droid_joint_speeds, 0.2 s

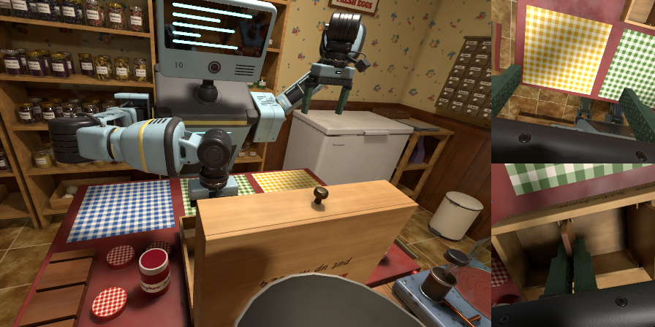R joints 133 20 -90 91 -80 93 -109, 521 -54 53, -1 1 -100, -1 100 1, 4. L joints 15 136 53 95 -42 106 -138, 407 287 321, 0 0 -100, 0 -100 0, 110. Torso joints 311. Base. Camera 978 -168 468, -83 34 -45, 32 94 11

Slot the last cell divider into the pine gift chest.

[0.00, -0.01, 0.00, -0.03, 0.01, 0.00, -0.03, 0.60, 0.00, 0.00, 0.00, 0.00, 0.00, 0.00, 0.00, 0.00, 0.000, 0.000, 0.000, 0.00]
